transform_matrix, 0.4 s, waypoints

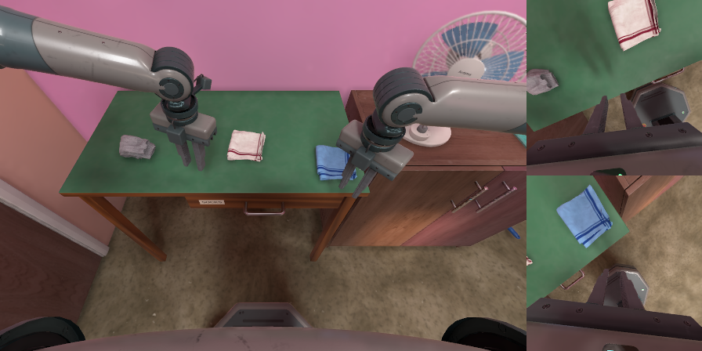R 440 -213 219, 0 0 -100, -71 -70 0, 27. L 521 184 215, 3 10 -99, -30 -95 -10, 30. Base. Head 0 54. Camera 128 0 710, 58 0 -82, 0 -100 0
right matrix: 0.703 -0.711 -0.002 0.440 -0.711 -0.703 0.001 -0.213 -0.002 0.001 -1.000 0.219; gripper: 0.027
left matrix: 0.952 -0.303 0.032 0.521 -0.305 -0.948 0.096 0.184 0.001 -0.101 -0.995 0.215; gripper: 0.030
base: 0.000 0.000 0.000
head: 0.001 0.949

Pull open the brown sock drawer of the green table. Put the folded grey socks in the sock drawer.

right matrix: 0.905 -0.425 0.017 0.440 -0.425 -0.905 -0.003 -0.183 0.017 -0.004 -1.000 0.212
left matrix: 0.868 -0.496 0.029 0.542 -0.497 -0.864 0.082 0.219 -0.015 -0.085 -0.996 0.212; gripper: 0.053
